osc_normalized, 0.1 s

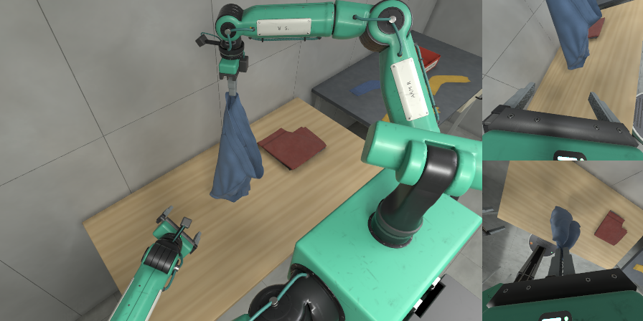R 631 -70 712, 0 1 -100, 62 -78 0, 3. L 504 237 428, 58 -59 -56, -79 -26 -55, 110. Base. Camera 7 396 1287, 51 -41 -76, -63 -78 -1

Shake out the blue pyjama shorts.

[0.003, 0.011, 0.002, -0.001, 0.001, -0.046, 0.92, -0.013, -0.031, -0.030, -0.077, 0.003, 0.026, -1.00, 0.000, 0.000, 0.000]
